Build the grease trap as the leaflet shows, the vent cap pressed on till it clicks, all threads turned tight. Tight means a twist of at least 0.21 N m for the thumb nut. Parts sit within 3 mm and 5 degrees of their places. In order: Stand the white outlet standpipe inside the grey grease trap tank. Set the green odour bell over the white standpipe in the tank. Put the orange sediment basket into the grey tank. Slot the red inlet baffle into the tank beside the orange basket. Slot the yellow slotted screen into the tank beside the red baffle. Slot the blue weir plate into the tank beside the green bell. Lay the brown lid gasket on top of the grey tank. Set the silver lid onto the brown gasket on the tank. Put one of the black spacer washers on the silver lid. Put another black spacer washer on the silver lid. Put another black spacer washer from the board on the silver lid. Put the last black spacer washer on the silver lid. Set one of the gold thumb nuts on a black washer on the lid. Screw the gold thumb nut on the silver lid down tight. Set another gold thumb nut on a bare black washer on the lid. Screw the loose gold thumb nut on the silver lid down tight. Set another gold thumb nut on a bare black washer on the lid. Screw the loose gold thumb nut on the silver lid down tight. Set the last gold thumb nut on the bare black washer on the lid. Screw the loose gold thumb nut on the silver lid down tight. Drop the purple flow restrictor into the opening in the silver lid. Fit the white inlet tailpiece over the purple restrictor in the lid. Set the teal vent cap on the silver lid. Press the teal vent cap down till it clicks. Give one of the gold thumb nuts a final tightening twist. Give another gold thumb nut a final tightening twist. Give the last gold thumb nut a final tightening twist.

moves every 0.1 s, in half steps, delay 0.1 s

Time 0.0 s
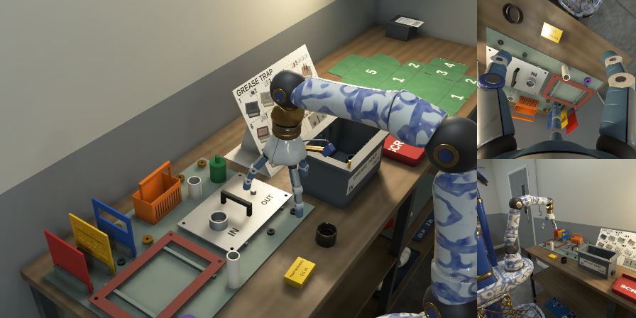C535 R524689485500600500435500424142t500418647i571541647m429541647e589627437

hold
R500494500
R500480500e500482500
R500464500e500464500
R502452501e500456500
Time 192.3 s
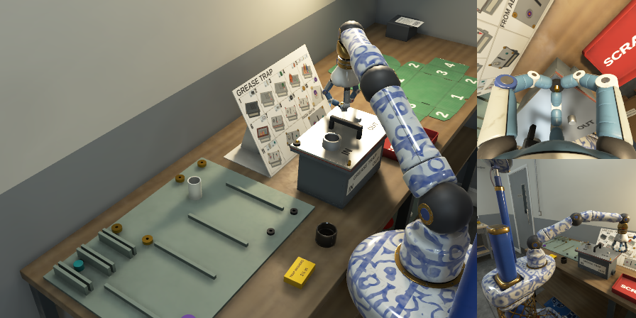C535 R582721627500600501589501453016t500484631i515507631m486508631e585657545

Ri501500500m499500500
Rt500498500i501501500m498501500
Rt500498500i502501500m498501500
Rt500497500i503502500m497502500
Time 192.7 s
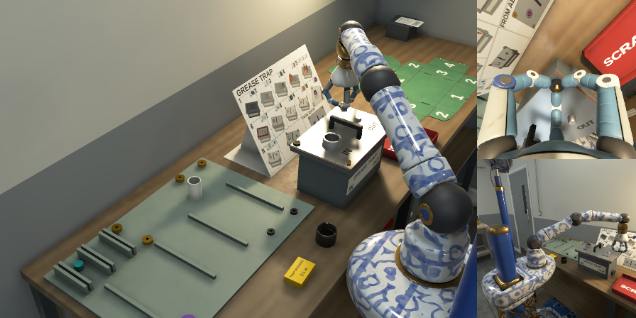C535 R582721627500600501589501453019t500482631i516508631m485508631e585657545

hold
Ri503502500m497502500
hold
Rm498501501
Rm499501501
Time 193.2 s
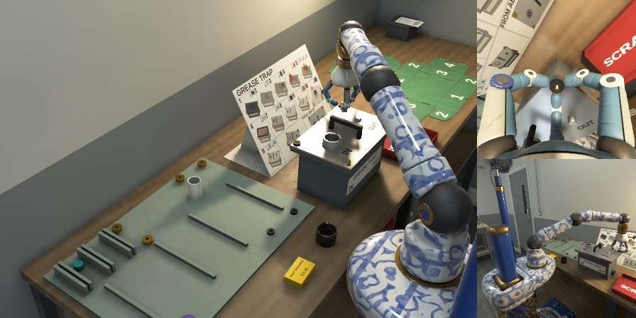C535 R582721627500600501589501453026t500479631i519510631m482510630e585657545

Ri499499500
hold
hold
Rm500500501
hold
hold
Ri499500500
hold
Rm500500501
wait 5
Rm501500501
Ri498500500
hold
hold
hold
hold
Ri498500499
Rm499501500
hold
hold
hold
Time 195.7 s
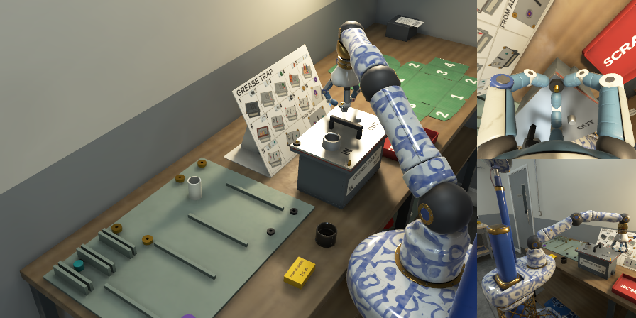C535 R582721627500600501589501453025t500479631i518510632m482510631e585657545

hold
hold
Ri499499499
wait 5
Ri498500499m499501501
Ri498500498
hold
hold
Ri500499500
R499494498t500499500i502501502m497502502
R497472495500498500500t500498500i503502502m496502502
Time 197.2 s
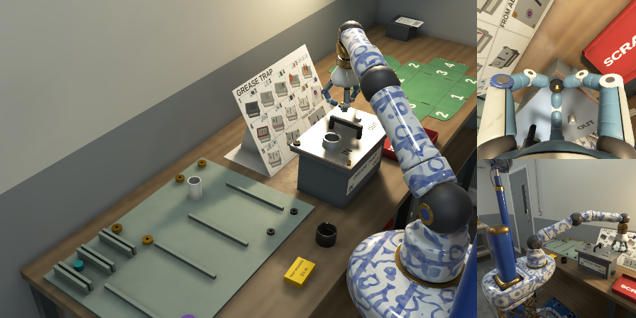C535 R582721627500600501589501454024t500479631i517509630m483510631e585657545

R493446486500496500500t500498501i503502502
R479432463500490500500m499501500
R463432440499486498500t500499501i501501501
R455438424499482498500
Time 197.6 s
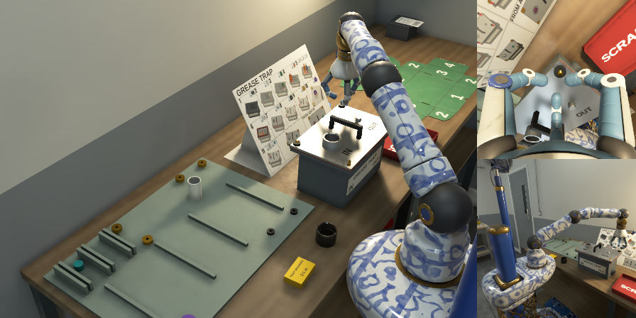C535 R579711623499600501590501457031t500477632i520511632m479512632e584650541

R452450417499480498500
R448466412499478498500
R446482408499478498500
R444494405497478500500
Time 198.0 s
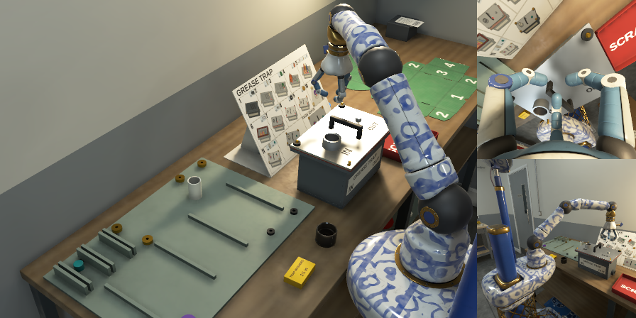C535 R569700606500600502596500471031t500476633i520512633m479512632e578634524

R444498405497476500500
R444498405497476500500
R444500405497476500500
R444500405498478501500
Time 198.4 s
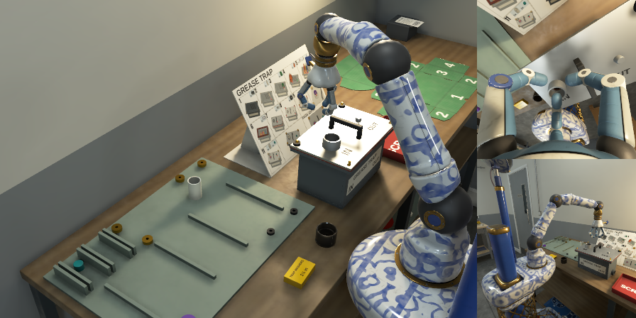C535 R557700585500600501599500488031t500476633i520512633m479512632e577623507

R444500405498478501500
R444498405499476498500
R445498407499476498500
R445500407497478500500
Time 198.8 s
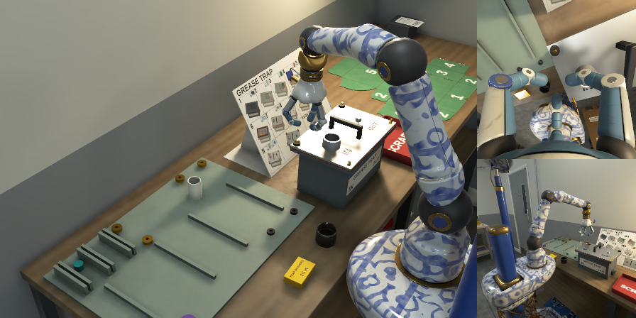C535 R545700565500600501600500505031t500476633i520512633m479512632e580617494

R445506407497478500500
R447524413498478501500
R451544419498480501500
R464568437498486501500
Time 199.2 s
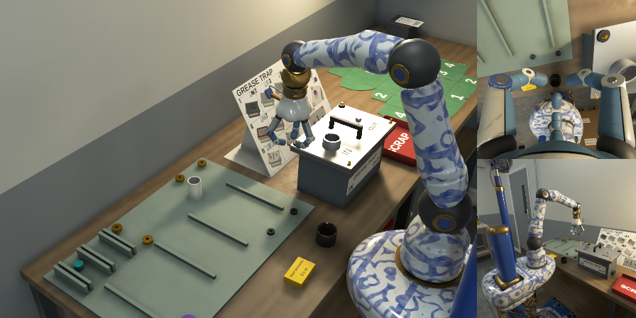C535 R533702545500600501597500522031t500476633i520512633m479512632e583614486

R474588455498490501500
R478598464500490500500
R479602466500492500500
R482600467498492501500
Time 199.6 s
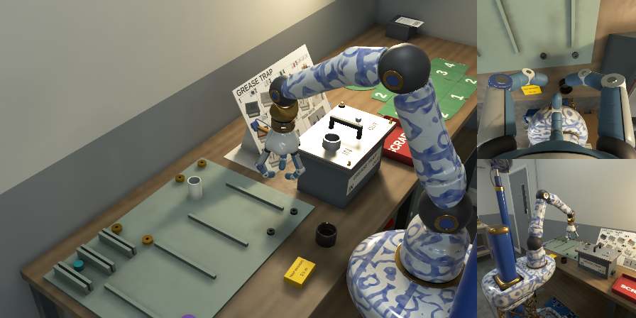C535 R526720534501600500595499532031t500476633i520512633m479512632e576616485

R483602468498492501500
R482600471501492502500
R485592474501494502500
R493576483
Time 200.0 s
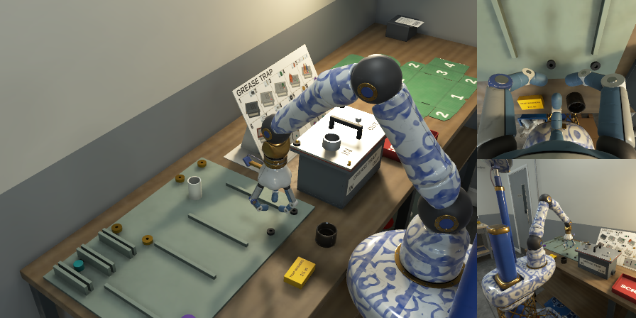C535 R522742527501600500593499537031t500476633i520512633m479512632e565623487

R498554494
R500528500
hold
hold
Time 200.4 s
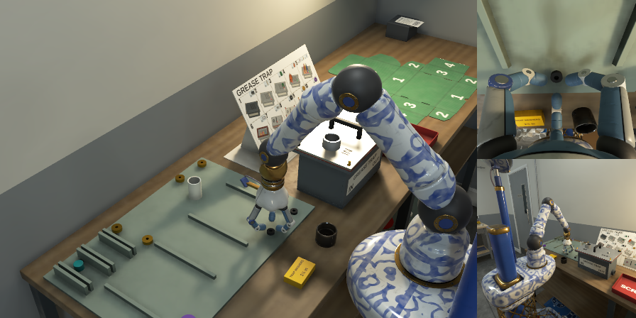C535 R521754524501600500592499538031t500476633i520512633m479512632e558628489

hold
R500502500
R500506500
R501510502
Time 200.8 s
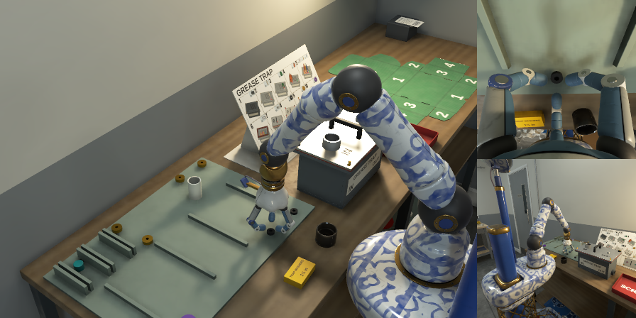C535 R521755524500600500592500538031t500476633i520512633m479512632e558628489

R501510502
R502510499
R502510499
R500510500
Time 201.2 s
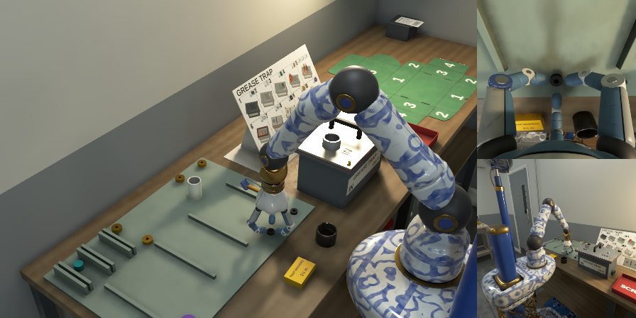C535 R521757524500600500592500538031t500476633i520512633m479512632e557629490

R500510500
R500510500
R500508500
R500508500
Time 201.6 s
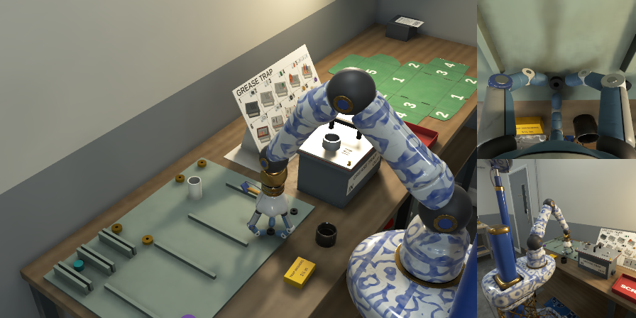C535 R521759524500600500592500538031t500476633i520512633m479512632e555631491

R500508500
R500508500
R500500500
Rm500500501
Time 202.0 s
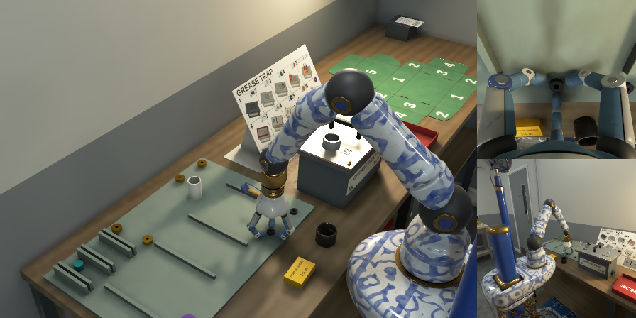C535 R521760524500600500592500538031t500476632i520512632m479512632e555632491

hold
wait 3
Rt500503500i498499500m502498500
Rt500508500i493496500m507496500
Rt500502499i497498499m503498499
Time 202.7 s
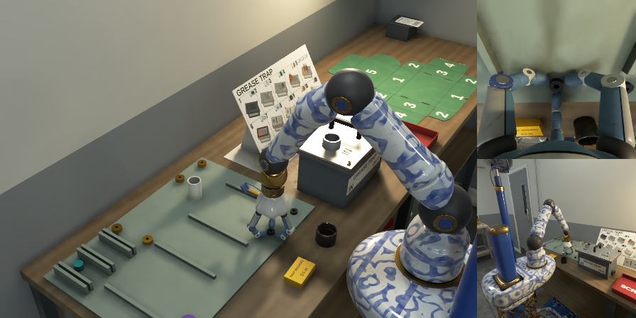C535 R521760524500600500592500538029t500478632i519511632m480511632e555631491

Rt500507496i490494494m510494494
Rt500512493i484491488m516491488
Rt500513493i483491488m516490488
Rt500512493i485491489m515491489
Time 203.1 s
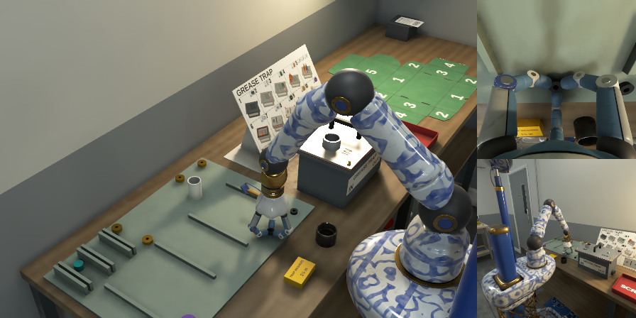C535 R521760524500600500592500538016t500483631i514508630m486508630e555631491

hold
R500500500
hold
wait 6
R503480500500498500500t500510493i487491490m514493490
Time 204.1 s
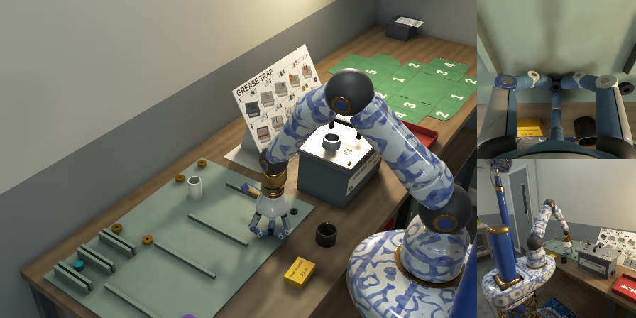C535 R521761524500600500592500538016t500484631i513508631m486508631e555632491

R507458503500494500500t500509494i489492491m513494491
R517436507500484500500i490492492m512494492
R527420515500472500500t500508495m511494492
R535410519500464500500t500507495i490493493m511494493
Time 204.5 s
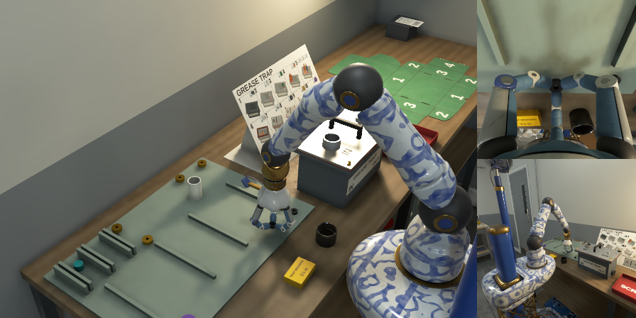C535 R522752525500600500590500544016t500484631i513508631m486508631e560627489

R540408519500462500500i491493493m510495493
R538406520500462500500
R538406520499462498500
R537406518500462497500
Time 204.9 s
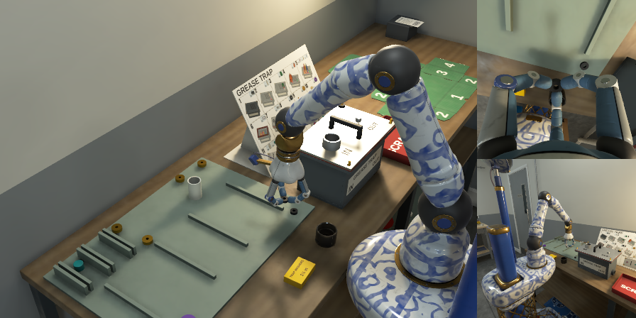C535 R530732529499600500575501566016t500483631i514508631m486508631e576616487

R540408519500458497500
R549420525500448497500
R559440532499440498500
R564466533499434498500
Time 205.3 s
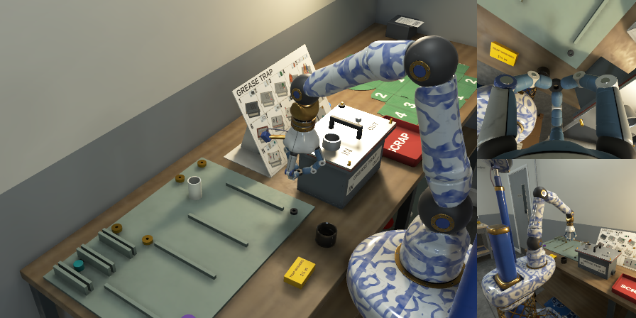C535 R540713534499600501549500587016t500483631i514508631m487509631e591611484

R567486534502430499500
R567498534502430499500
R568500535502430499500t500507496i492494494m509494494
R568502535500430497500
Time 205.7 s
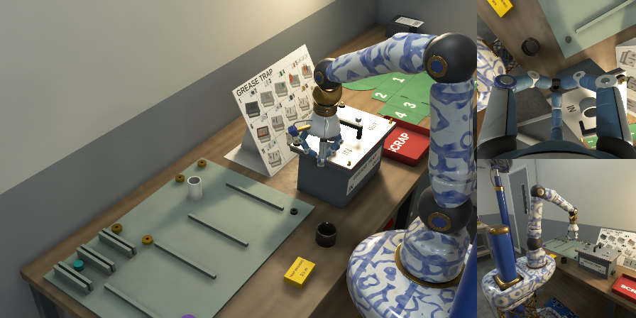C535 R554709541499600500500500600016t500483631i514508631m487509631e599609483

R568500535500430497500
R566500535502430499500
R561504531502436499500
R544520521502454499500
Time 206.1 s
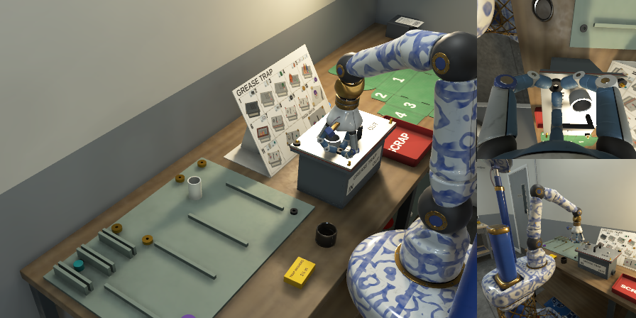C535 R569709548499600500451499587016t500483631i514508631m487508631e602609483

R521532510500476497500
R508524504
R501510502
hold
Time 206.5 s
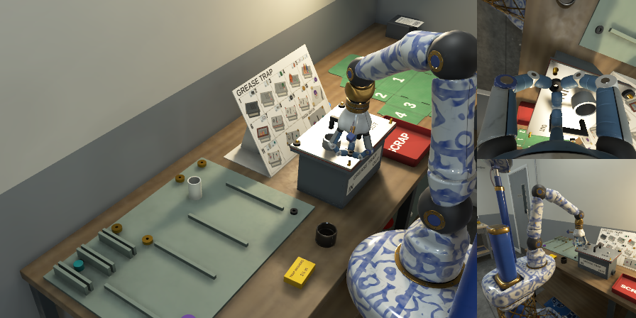C535 R575714551500600500432500574016t500483631i514508631m487508631e601610486

hold
hold
R499500496
R499502491501500502500
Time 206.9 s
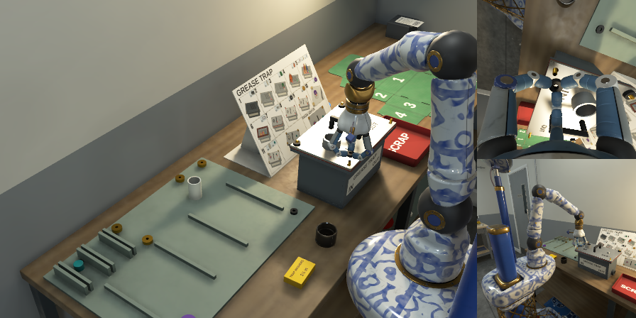C535 R575714551500600500433500574016t500483631i514508631m487508631e601610486

R498504490
R498504490
R499504491498500501500
R500506493
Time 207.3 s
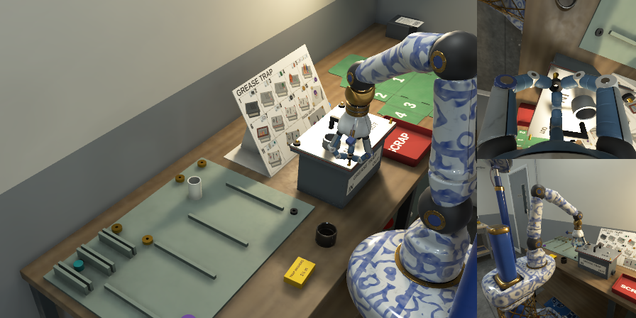C535 R574715549499600501432499574016t500483631i514508631m487508631e602609485

R499508496
R499510498
R500510500
R500510500
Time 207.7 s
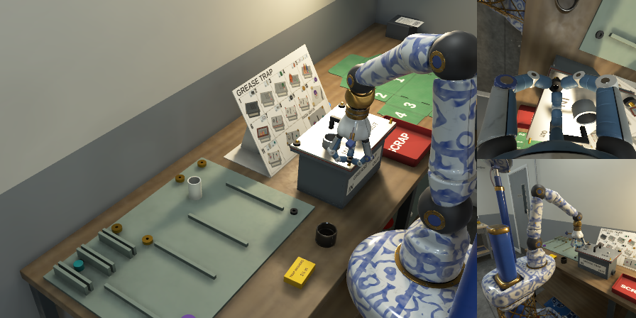C535 R574717548499600500432499574016t500483631i514508631m487508631e601609485

R500510500
R500510500
R500510500
R500510500
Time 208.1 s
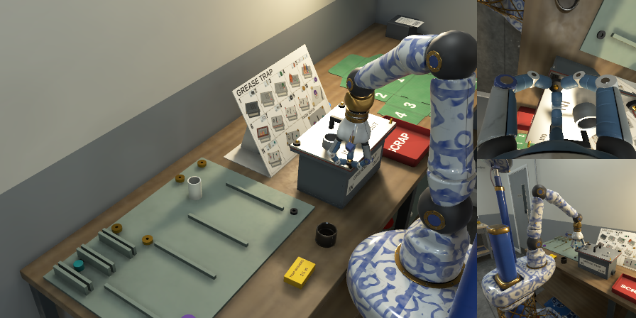C535 R574719548499600500432499574016t500483631i514508631m487508631e600610486

R500512500
R500510500
R500500500
hold
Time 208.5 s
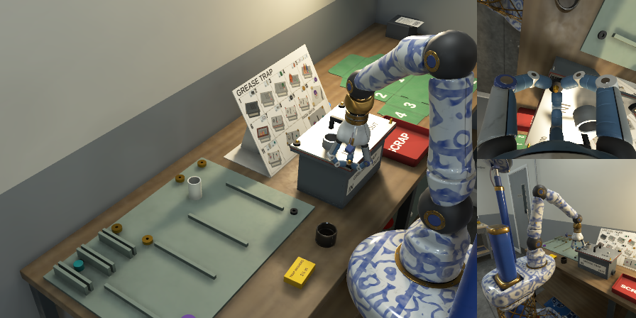C535 R574721548499600500432499574016t500483631i514508631m487508631e599610487

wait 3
R500500500
Rt500506496m507495495
Rt500503499i496497498m503497498
Rt500499500i500500501m500500501
Ri501501500m499501500
Rt500498500i502501500m499501500
Rt500498500i502501500m498501500
Rt500497500i503501500m497502500
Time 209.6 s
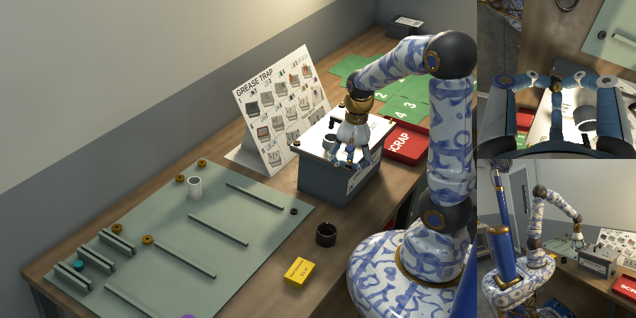C535 R574720548499600500432499574019t500482631i515509631m485509631e600610487

Rt500497500
hold
hold
hold
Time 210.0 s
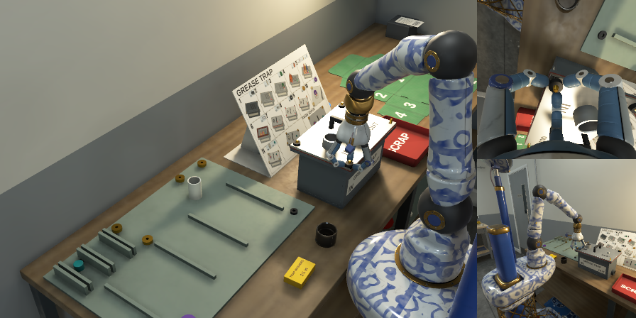C535 R574721548499600500432499574025t500478631i517510631m483511631e600610487

hold
R498474494t500499500i502501500m498501500
R491450484t500498501i502502501m497501501
R475446457i502502501
R451458437i502501501
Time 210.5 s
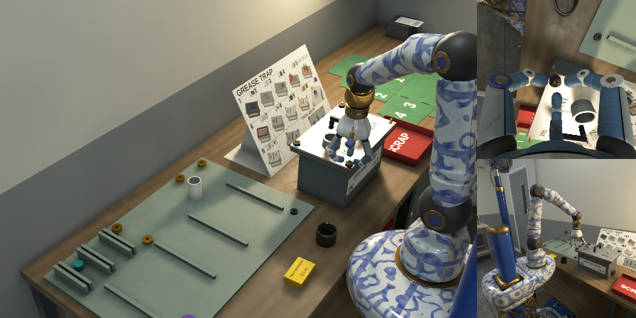C535 R573714546499600501432499574029t500477632i519511632m481512631e603609484

R425476448m499500501
R403494470
R395518490
R404542499
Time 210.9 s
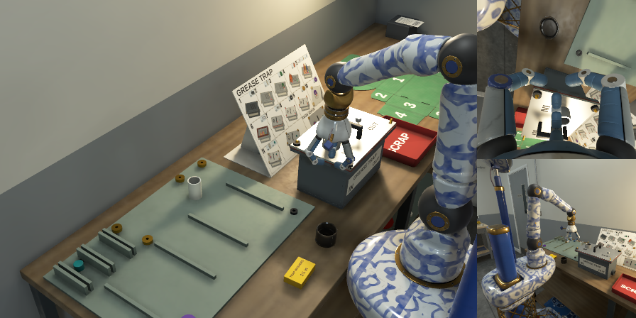C535 R556710536500600501432499574031t500476632i520512632m480512632e604609480

R431570509
R456592521498500501500
R472602527
R481606528
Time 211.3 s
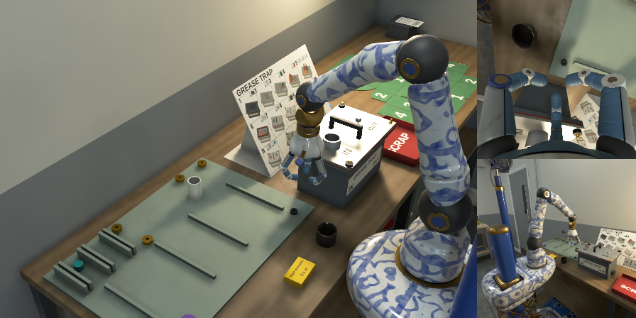C535 R542726539500600499432501574031t500476632i520512632m479512632e587613489

R484604526
R487600524
R493582517
R499560508
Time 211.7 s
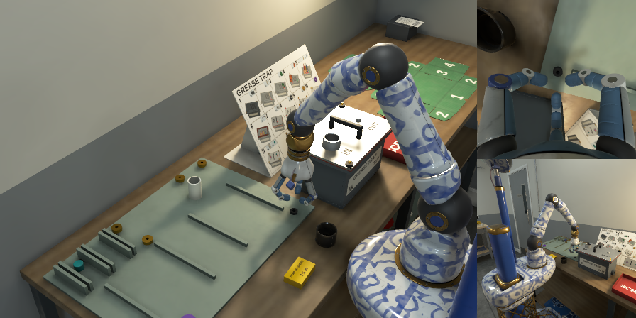C535 R538747544500600499432501574031t500476632i520512632m479512632e573622501

R502534503
hold
hold
hold
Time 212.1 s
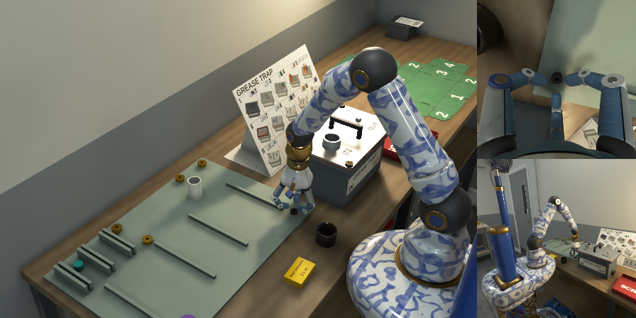C535 R538754544500600500432500574031t500476632i520512632m479512632e569626505

R500502500
R501506502
R501510502502500499500
R500510503
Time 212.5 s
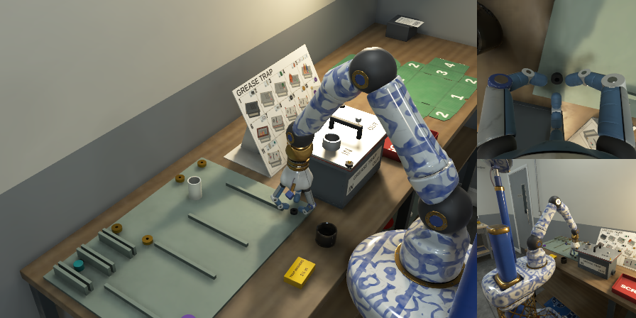C535 R539754544500600500432500574031t500476632i520512632m479512632e569626505

R500510503
R501510502
R501510502
R501510502
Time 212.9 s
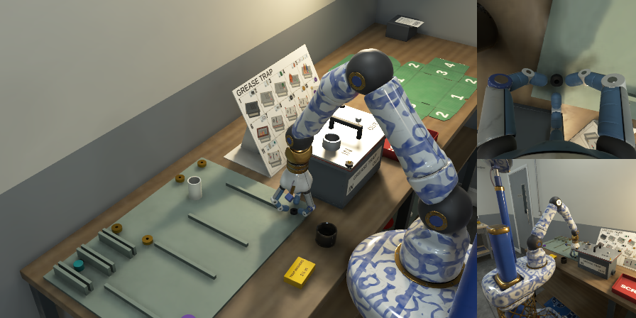C535 R539757545500600500432500574031t500476632i520512632m479512632e567628506

R500510503
R501508502
R500508500
R500508500
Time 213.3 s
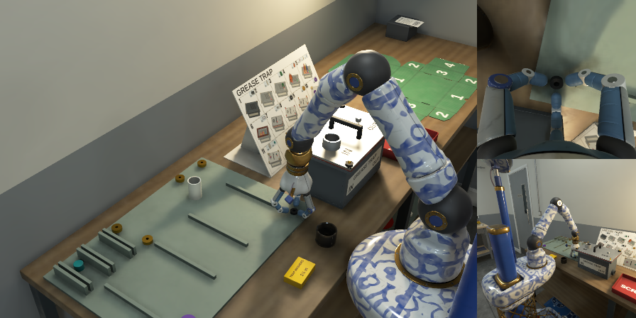C535 R539759545500600500432500574031t500476632i520512632m479512632e566629507

R500508500
R500508500
R500508500
R500500500
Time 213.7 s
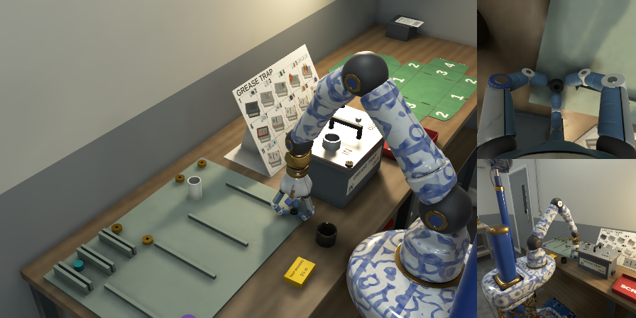C535 R539760545500600500432500574031t500476632i520512632m479511632e566630508

Rt500500501m500501501
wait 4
Rt500501500i499500500m501500500
Rt500506500i494497500m504498500
Rt500510500i491495500
